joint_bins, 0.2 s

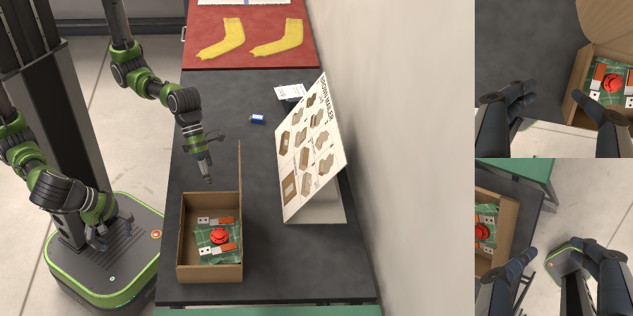R joints 18 -4 117 44 -93 110, 481 -253 153, 17 4 -98, -49 -87 -12, 50, tips 0 -34 146, 12 33 147, -12 32 146. L joints -17 -2 111 11 -68 147, 511 95 119, 16 12 -98, 71 -71 2, 53, tips 0 36 146, 12 -35 147, -12 -34 146. Torso joints 696. Base. Camera 1150 -641 1151, -41 57 -71, 82 57 -1

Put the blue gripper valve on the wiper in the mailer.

128 128 128 128 128 128 102 128 128 128 128 128 128 128 128 128 156 115 125 145 145 95 108 128 128 128 128 128 128 128 128 128 128 128 128 128
